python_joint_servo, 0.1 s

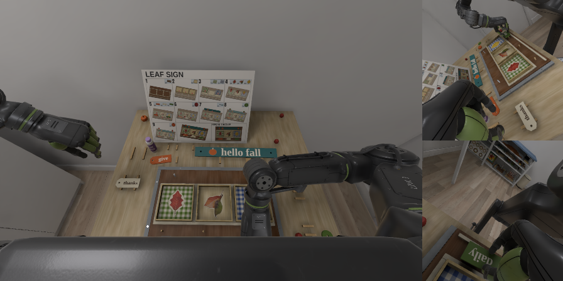R joints 56 40 -96 134 89 -87 -84, 133 -136 850, -1 -5 -100, -100 2 1, 10, tips 15 29 124, 15 64 125, 6 45 64, -10 43 56, -22 41 51. L joints 25 93 -30 111 127 -74 -78, 319 356 995, -1 0 -100, 1 100 0, 14, tips 15 -27 124, 15 -67 125, 7 -44 74, -10 -40 66, -21 -39 60. Torso joints 450. Base. Head 0 56. Camera 92 2 1407, 56 0 -83, 0 -100 0
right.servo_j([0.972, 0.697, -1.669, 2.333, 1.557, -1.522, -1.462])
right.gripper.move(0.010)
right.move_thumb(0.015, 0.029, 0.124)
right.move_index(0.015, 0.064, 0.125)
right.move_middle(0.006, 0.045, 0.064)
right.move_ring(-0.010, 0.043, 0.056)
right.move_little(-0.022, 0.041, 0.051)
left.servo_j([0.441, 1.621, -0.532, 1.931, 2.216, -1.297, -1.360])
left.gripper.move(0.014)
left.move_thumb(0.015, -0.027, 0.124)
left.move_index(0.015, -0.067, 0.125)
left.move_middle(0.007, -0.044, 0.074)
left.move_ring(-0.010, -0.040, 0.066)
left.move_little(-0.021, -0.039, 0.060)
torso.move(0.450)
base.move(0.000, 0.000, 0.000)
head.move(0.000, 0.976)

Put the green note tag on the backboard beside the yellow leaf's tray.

right.servo_j([0.977, 0.661, -1.686, 2.335, 1.533, -1.546, -1.395])
right.gripper.move(0.001)
right.move_thumb(0.015, 0.035, 0.123)
right.move_index(0.016, 0.058, 0.123)
right.move_little(-0.021, 0.041, 0.051)
left.servo_j([0.441, 1.621, -0.532, 1.932, 2.215, -1.297, -1.359])
left.move_middle(0.006, -0.044, 0.074)
head.move(0.002, 0.977)
